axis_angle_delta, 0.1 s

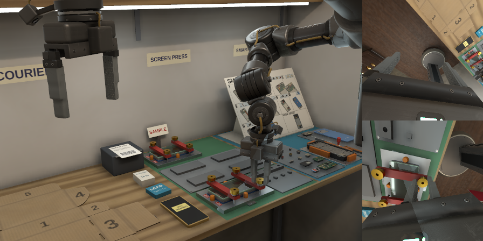R 367 -167 909, 0 0 -100, -100 10 0, 25. L 516 366 1259, 0 0 -100, 0 -100 0, 110. Base. Camera 133 802 1391, 43 -85 -29, -90 -44 -3

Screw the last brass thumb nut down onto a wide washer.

right position: 0.1 -0.1 -0.1; rotation: -0.01 0.00 -1.00 24.8; gripper: 3.5
left position: 0.0 0.0 0.0
base: 0.0 0.0 0.0
